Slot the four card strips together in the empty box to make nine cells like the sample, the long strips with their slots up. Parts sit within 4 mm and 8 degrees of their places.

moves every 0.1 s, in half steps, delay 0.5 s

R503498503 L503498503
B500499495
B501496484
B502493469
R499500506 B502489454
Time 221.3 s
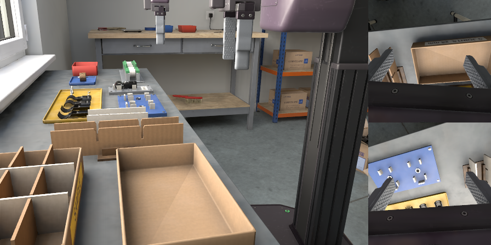C518 R485518493500600500504500400110e529407547 L524519393500600500504500400110e595427383

B502486443
B502484436
B503484432
L504498499 B503484432
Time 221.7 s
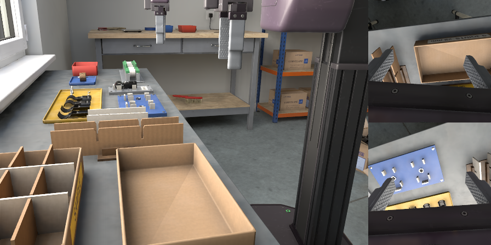C518 R485518497500600500501500400110e530407549 L520519396500600500500500400110e592427384

B502485437
B501487446
B501490457
B501494470
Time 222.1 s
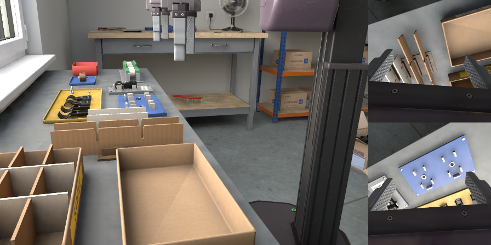C518 R485518528500600500480500402110e540407570 L498519422500600500479500402110e564427396

B501497486
hold
hold
hold
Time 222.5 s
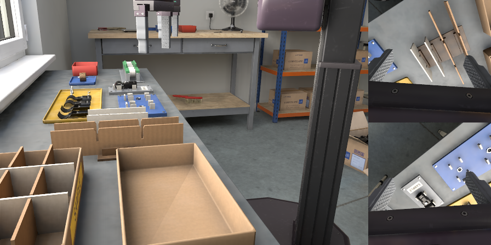C518 R489518551500600500465500406110e549407582 L485519444500600500464500407110e549427406

hold
hold
hold
hold
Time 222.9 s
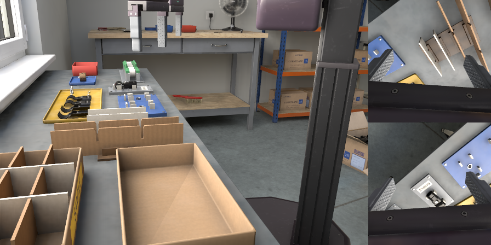C518 R491518556500600500461500408110e553407586 L482519449500600500461500408110e543427411

hold
L499508493500496500460e494492505
L495520481500488500460e491494505
L485540463498478501460
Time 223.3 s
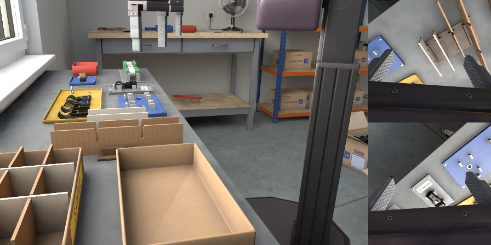C518 R491518556500600500461500408110e553407586 L482519449500600500461500408110e543427410

L478558448498470501500
L475564442500466500500
L474564441500466500460
L475564442498466501460
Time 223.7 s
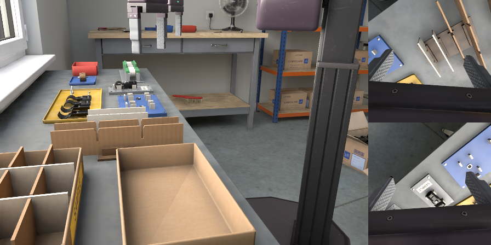C518 R491518556500600500461500408110e553407586 L482520448500600500463500407110e542427411

L477564444498466501460
L477564444498466501460
L477560444498466501460
L484544459498476501465
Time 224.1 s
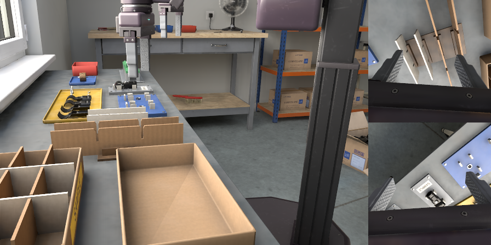C518 R491518556500600500461500408110e553407586 L475535435501600500489501401070e537432409

L491526476500486503500
L498508491
L502498499500498500500
hold
